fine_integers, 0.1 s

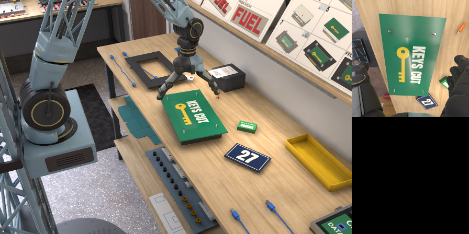R 585 122 114, 0 1 -100, 100 -10 0, 152, tips 0 -113 162, 30 111 164, 0 110 164, -30 110 164. Camera 98 -1019 869, 29 77 -57, 93 -37 -2
58467,12181,11399,-23213,-21055,-85,15230,0,-11267,16219,3034,11074,16441,0,11013,16416,-3034,11041,16446

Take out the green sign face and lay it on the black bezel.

58389,10906,9936,-23457,-21087,-271,15230,0,-11321,16190,3034,11055,16409,0,11076,16415,-3034,11077,16424
